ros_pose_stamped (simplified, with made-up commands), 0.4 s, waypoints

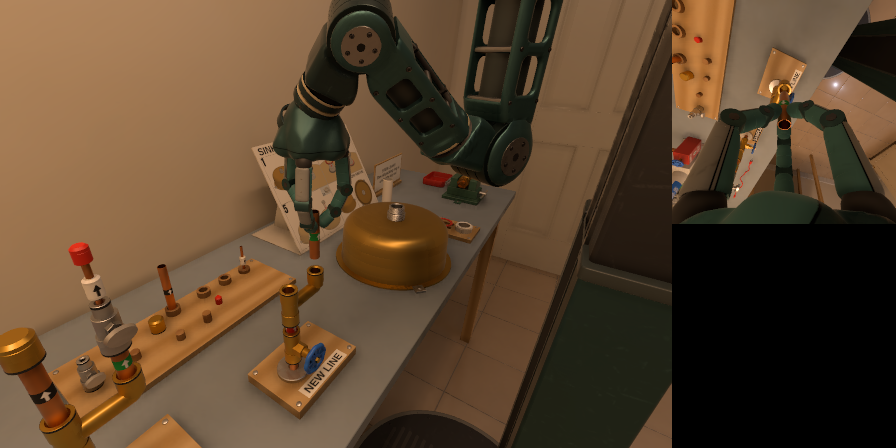R 249 174 262, 1 0 -100, -99 12 -1, 9, tips 0 -12 152, 11 6 152, -12 7 152. Base. Camera -23 510 467, 51 -74 -44, -82 -57 1
pose: {position: {x: 0.2494, y: 0.1740, z: 0.2617}, orientation: {x: -0.664, y: 0.748, z: -0.002, w: 0.003}}
gripper: {position: 0.0092}
thumb: {thumb_x: 0.0000, thumb_y: -0.0118, thumb_z: 0.1516}
index: {index_x: 0.0109, index_y: 0.0063, index_z: 0.1521}
middle: {middle_x: -0.0124, middle_y: 0.0071, middle_z: 0.1518}
base: {forward: 0.0000, left: 0.0000, turn_left: 0.000}

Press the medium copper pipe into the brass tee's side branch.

pose: {position: {x: 0.2492, y: 0.1747, z: 0.2463}, orientation: {x: -0.664, y: 0.748, z: 0.008, w: 0.001}}
gripper: {position: 0.0112}
thumb: {thumb_x: 0.0000, thumb_y: 0.0079, thumb_z: 0.1397}
index: {index_x: -0.0160, index_y: -0.0086, index_z: 0.1322}
middle: {middle_x: 0.0135, middle_y: -0.0078, middle_z: 0.1329}
base: {forward: -0.0001, left: 0.0000, turn_left: 0.000}
